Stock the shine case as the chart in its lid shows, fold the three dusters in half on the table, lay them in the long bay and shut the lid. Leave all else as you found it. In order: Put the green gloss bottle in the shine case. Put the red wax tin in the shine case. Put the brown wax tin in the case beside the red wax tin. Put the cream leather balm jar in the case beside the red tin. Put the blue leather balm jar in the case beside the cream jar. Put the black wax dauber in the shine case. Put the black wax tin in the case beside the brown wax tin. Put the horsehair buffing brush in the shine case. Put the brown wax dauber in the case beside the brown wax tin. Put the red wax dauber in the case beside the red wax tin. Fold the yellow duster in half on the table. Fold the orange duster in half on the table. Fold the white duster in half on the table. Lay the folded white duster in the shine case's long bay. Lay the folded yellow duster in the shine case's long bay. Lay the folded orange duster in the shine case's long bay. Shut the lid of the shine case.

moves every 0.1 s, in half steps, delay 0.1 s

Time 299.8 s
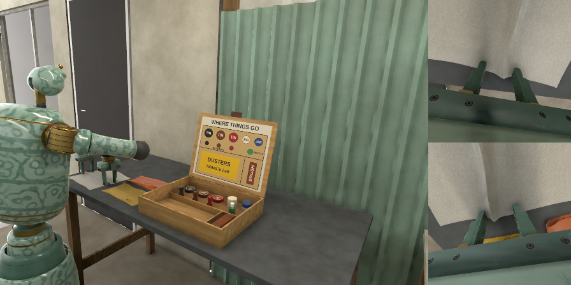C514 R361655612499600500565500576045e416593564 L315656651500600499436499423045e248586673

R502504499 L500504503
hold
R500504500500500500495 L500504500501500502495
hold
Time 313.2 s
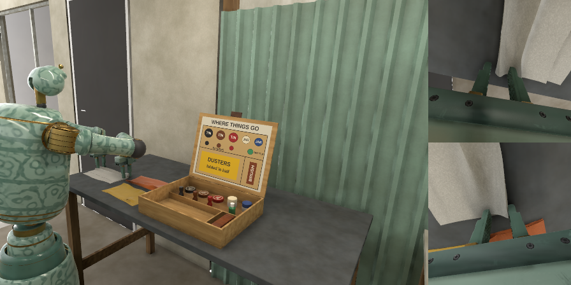C514 R377654637502600503559497581030e410592571 L328655672502600502441503419029e255587674

R499502498500500500506 L499502498500500500505
hold
R502502499500500500505 L499500498500500500506
hold
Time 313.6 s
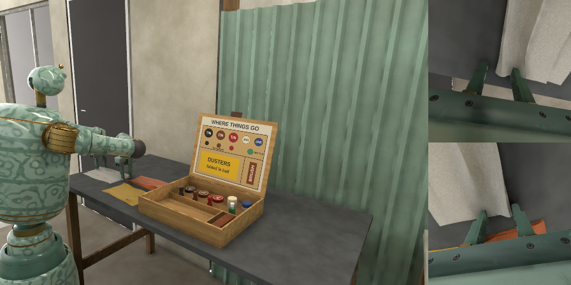C514 R377654637502600503559497581041e410593571 L328655672502600502441503419040e255587674

R500502500500502500506 L500502500500500500506
hold
R499500498500500500506 L500500500501500502505
hold
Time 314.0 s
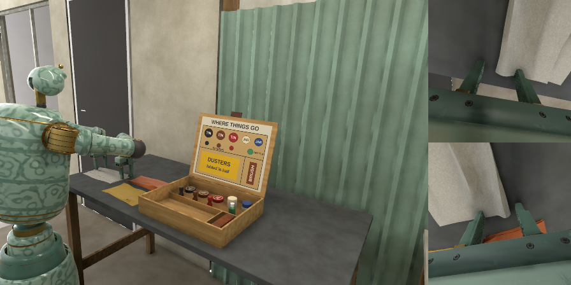C514 R377654637502600502560497580052e410593571 L328655672502600502441503419052e255587674

hold
hold
R499494498502500499500 L499494498502500499500
R497488500 L499488498
R496480498503498498500 L499480496503500498500
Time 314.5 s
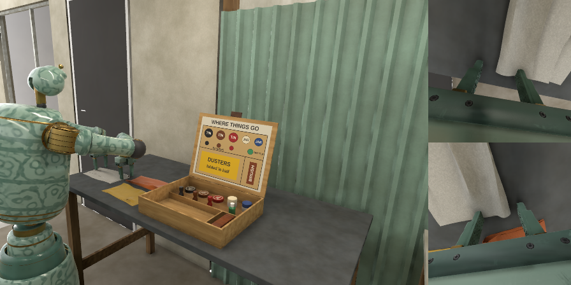C514 R377654637502600503560497580059e410593571 L328655672502600503442503419057e255587674

R492478496505498496500 L497478492504500495500
R484482489506500495500 L491482485508500494500
R474488482509500493500 L484488477509500493500
R470490478512500493500 L482492471509500493500
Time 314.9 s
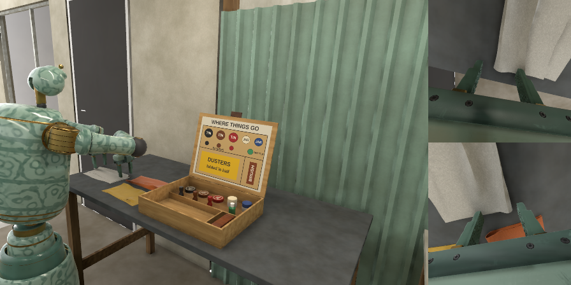C514 R375650636505600506559492580059e412590571 L327651670505600506442508419057e252585674

R472494476511500494500 L482494471509500493500
R478500482506500495500 L484502477508500494500
R485508487505500496500 L488510484505500496500
R490514490 L491514489
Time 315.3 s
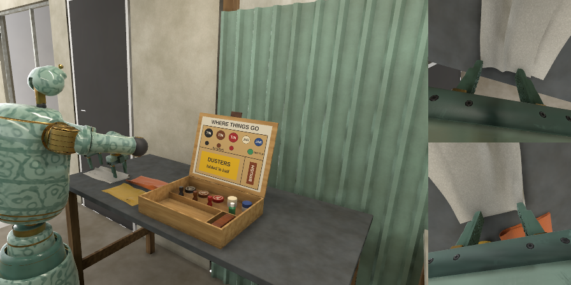C514 R369649631509599514558484580059e413590570 L323650664510599513442517420057e247585673

R495514494 L495512494
R498508497 L498508497
hold
hold
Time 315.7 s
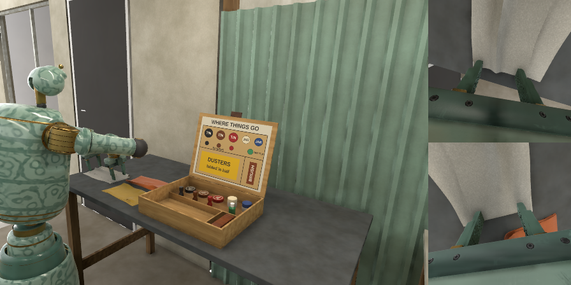C514 R368652630510598515558482579059e413591569 L322653663511598514442517420057e246586673

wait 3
R500500500 L500500500
hold
R500502500 L500502500
hold
hold
R499500498 L500500500
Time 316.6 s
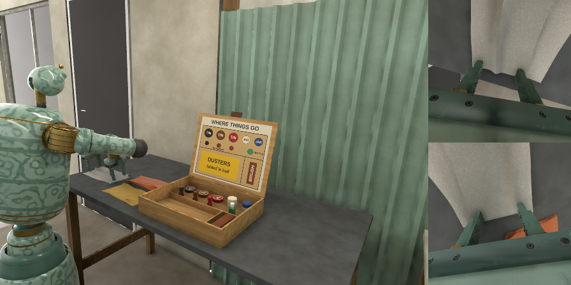C514 R368652630510598515558482579059e413592569 L322653663511598514442517420057e246587672

R500502500
R500502500 L502502499
R500502500
L499502498
R498502497 L496502495
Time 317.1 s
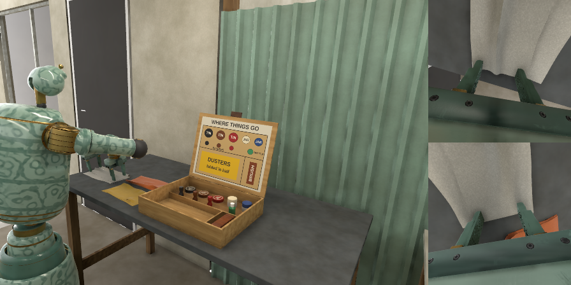C514 R368653630510598515558482579059e413592569 L322654663511598514442517420057e247587673

R496502495 L494502492
R496502495 L493502491
R495500494 L493502491
R497502492 L493502491
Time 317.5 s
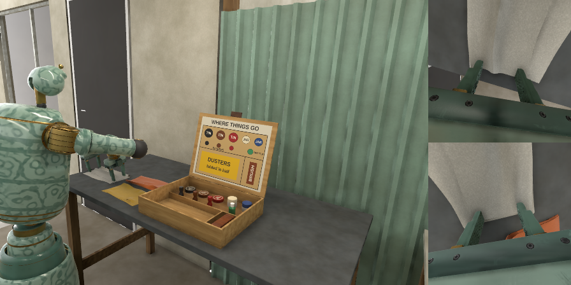C514 R368653630510598515558482579058e413592569 L322654662511598514442518420056e246587672

R497502492 L491502489
R496502495 L491504489
R496502495499500498500 L491504489
R495502494 L491502489
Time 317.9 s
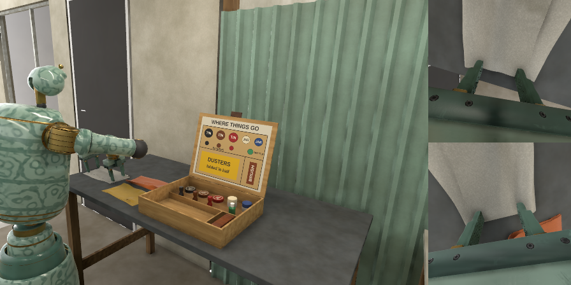C514 R367653629510598515558482579058e413592569 L320654660511598514442518420056e245587672

R495502494 L491502489
R495502494 L493504488
R495502494 L494504489
L494504492
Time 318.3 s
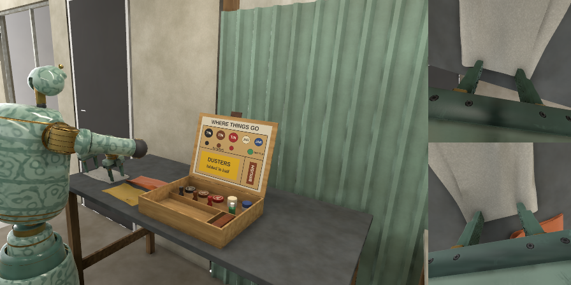C514 R366653627510598514558482579058e413592569 L319654658511598514442518420056e244587672

hold
hold
hold
R500494497498500501500 L499496498500500503500
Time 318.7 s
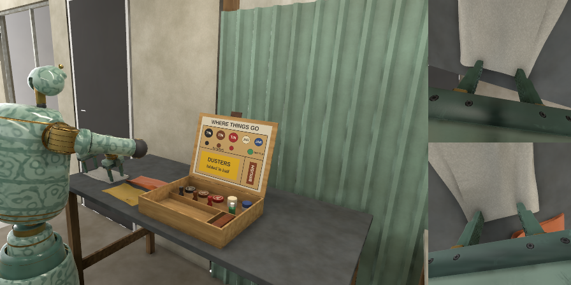C514 R366653627510598514558482579058e413592569 L318654658511598514442517420056e244587672

R500488497497500502497 L499490498498500504497
R505482504495500504500 L502484503496498505500
R510482510494498505493 L507484509494498505491
R517488519492498506500 L515488519491498507500
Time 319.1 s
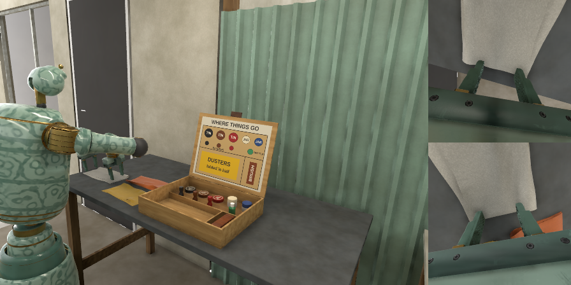C514 R367650628508599511558486580048e413590569 L319651658508599512443514419046e245586672

R524494527491496507492 L521494527491496507493
R527498532489496509500 L524496532488496507500
R526498530489496509495 L522496531488496507495
R524496527489496506500 L519496528491496507500
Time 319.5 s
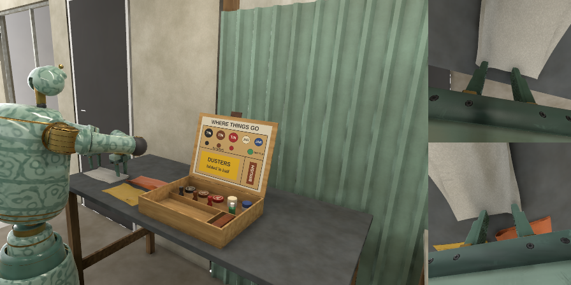C514 R372649634502600504557496582035e412589571 L323650664502600503444504417035e250585674

R520496523492498503497 L516498523494496505497
R516498518495498504500 L513498517495498504500
R510498513495498504500 L510496513497498502500
R505498506 L505498506
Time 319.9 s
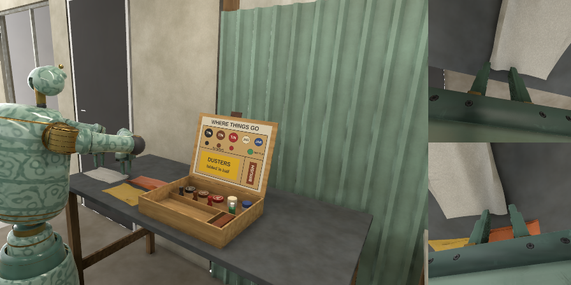C514 R376649639498600497555503584032e408589575 L327650669498600498446497416032e256584675

hold
L500498500500500500500
L500498500
hold
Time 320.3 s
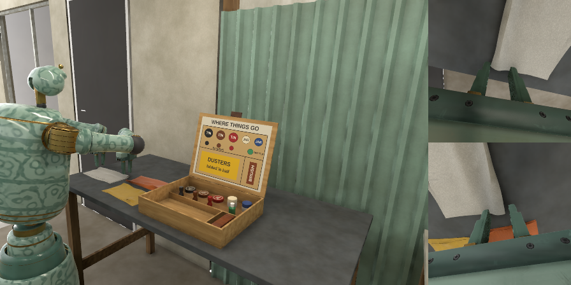C514 R376649639498600497555503584032e408589575 L327650670498600498446497416032e256584675

R500502500
R499508498 L500506500
R498516497498500501500 L500514500497500500500
R498518497 L501518502
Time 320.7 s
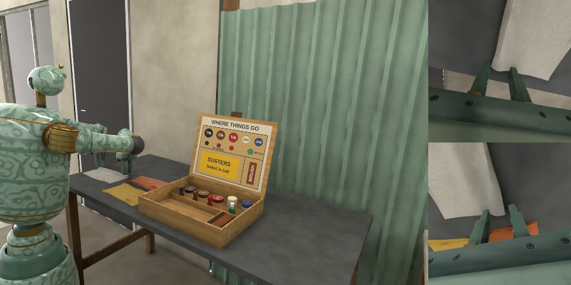C514 R376650639498600497555504584032e408589575 L327651670498600497446496416032e256584675

R498516497498500501500 L501518502497500500500
R499510496 L501510502498500501500
L500502500
R500500500
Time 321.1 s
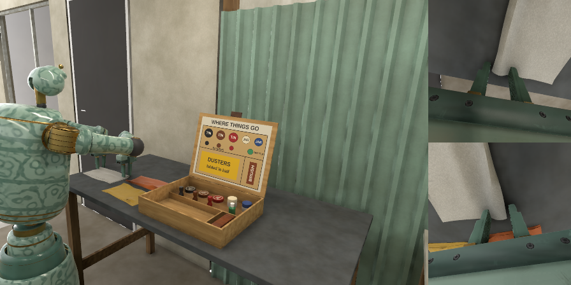C514 R376653638497600496555505584032e407591575 L327654670497600495446494416032e257586674

hold
hold
hold
R499502498 L499502498
R499504498 L499504498
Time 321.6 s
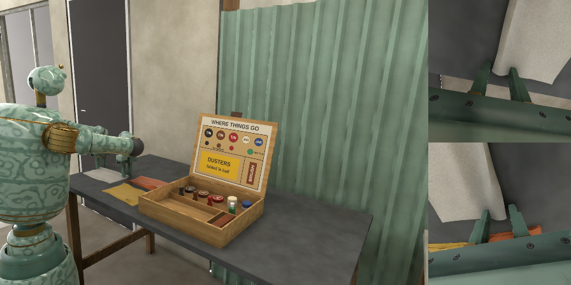C514 R376653639497600496555505584032e407591575 L327654670497600495446495416032e257586674

R499504498 L500506500
R500504497 L500506500
R502506499 L499504498
R500506500 L499504498
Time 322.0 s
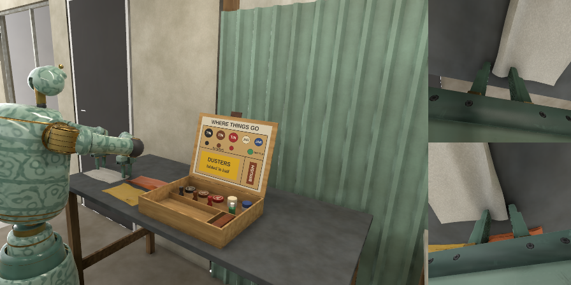C514 R376654638497600496555505584032e407592575 L327656670497600495446495416032e257587674

R499504498 L499506498
R499504498 L499506498
L499506498
R500506500
hold
R499504498500500500496 L499506498500500500497
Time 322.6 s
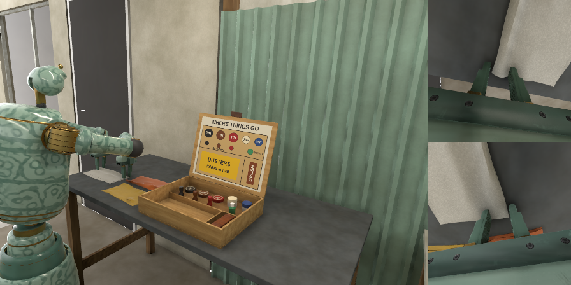C514 R376655638497600496555505584032e407593575 L327656670497600495446495416032e257587674

L498506497
R498504497500500500495 L498504497500500500495
R498504497 L498504497
R498504497502500499495 L498506497500500500495
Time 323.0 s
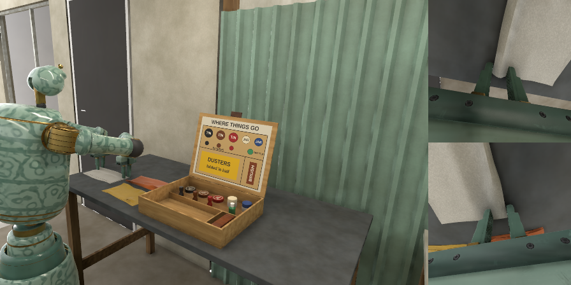C514 R376655638497600495554506584025e407593575 L327656670497600495446494416025e257587674

R496504495 L496504495
R497506492500500500494 L495504494500500500495
L495506494
R494506492498500501494 L494504492500500500495
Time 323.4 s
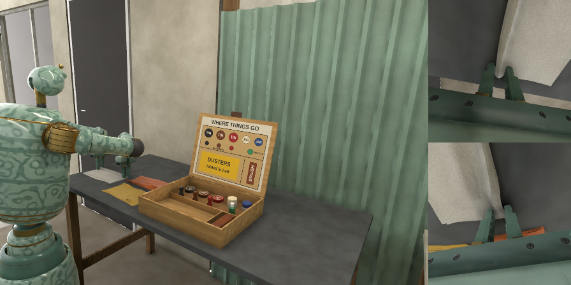C514 R375655638497600497555504584018e408593574 L327656669498600495446495416018e256587674

R493504491 L494504492
L494506495
L494506495
R498504494
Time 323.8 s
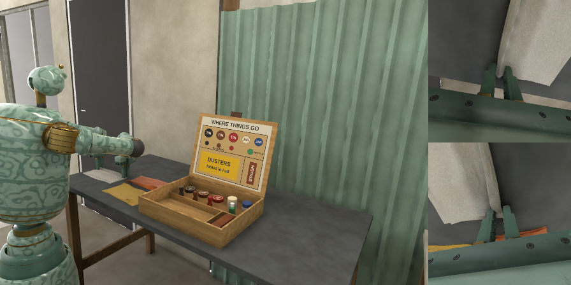C514 R375655637497600496555505584014e408593574 L326656669498600495446495416014e256587674

hold
L495506496500500503497
L496506498500500503496
L496506498501500502494
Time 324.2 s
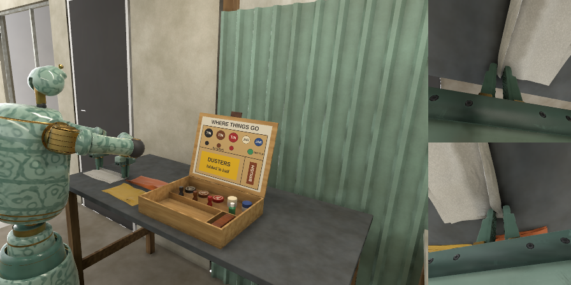C514 R375655637497600496555505584014e408593573 L326656668498600495446495416010e256587674

R500500500500500500500 L500500500500500500500
L501500502500500500508
hold
hold
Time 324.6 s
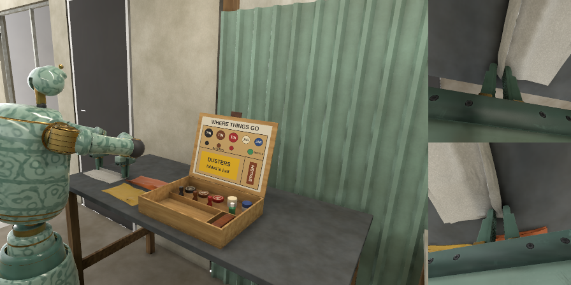C514 R375655637497600496555505584013e408593573 L326656668497600495446495416012e256587674

hold
R496498495500500500493 L496498495500500500488
R495498494500500500493 L494498492
R495498494500500500495
R499500496500500500495
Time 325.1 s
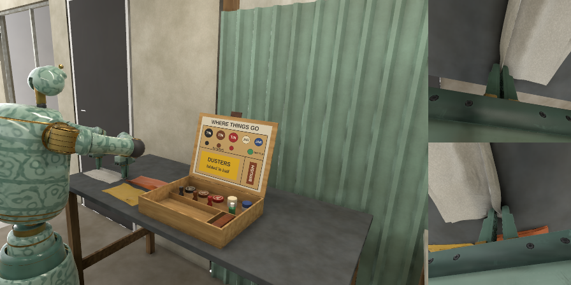C514 R374654636497600497555505584010e409592573 L326655667497600495446495416003e255587674

R500500497500500500495
hold
hold
hold
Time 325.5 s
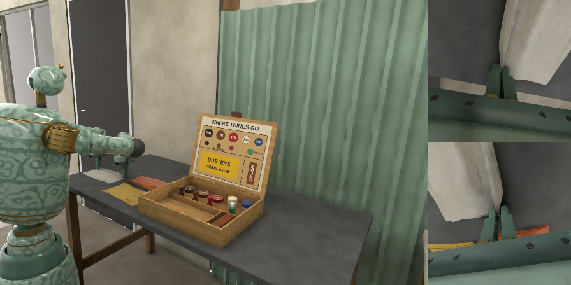C514 R374654636497600497555505584007e409592573 L325655667498600495446495416003e255587674

hold
R497500500 L499496498
R497498500 L499494498
R497496500 L497492500
R499492498 L497490500
R499490498 L499488498
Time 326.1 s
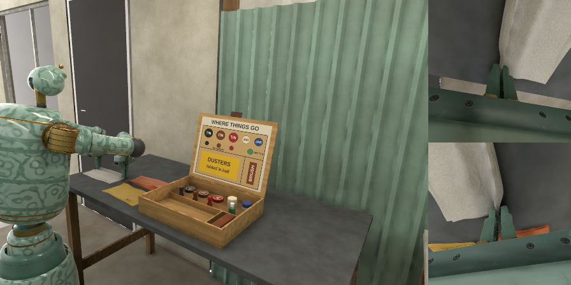C514 R374653636497600496555505584007e409591573 L325654667498600495446495416003e255586674

R499488498 L499486498502500499500
R499486498 L499484498
R499486498500500497500 L498484497
R499488498 L498488497
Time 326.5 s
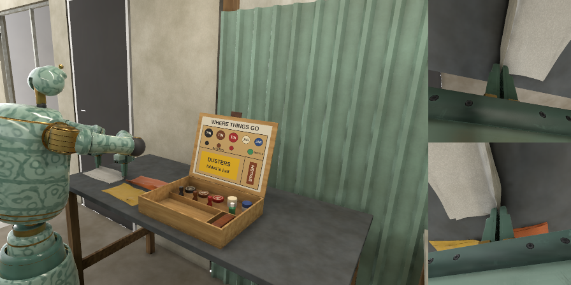C514 R374651635497600497555504584003e409590573 L325651667498600496446496416003e254585674

R499490498 L499490498503498500500
R499492498 L499492498
R499494498 L499492498
R499496498
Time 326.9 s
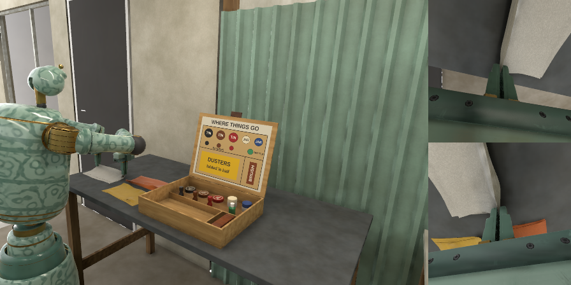C514 R374649635498600497555504584003e410589573 L325649667498600497446497416003e254584674

L500498500
hold
hold
R499498498 L499498498
R499486498e499484498 L499488498e498492497
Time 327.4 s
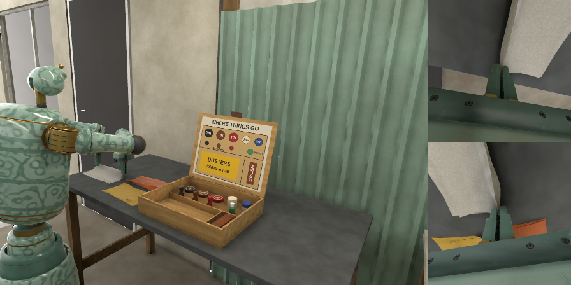C514 R374649635498600497555504584003e410588573 L325649667498600497446497416003e254584674

R499470498502500499500e495462496 L499470498e497476492
R499452498e491446495 L499452498e497462490
R499446498e488444494 L499446498e497456490
R500448500e488446494 L500450500e498456491
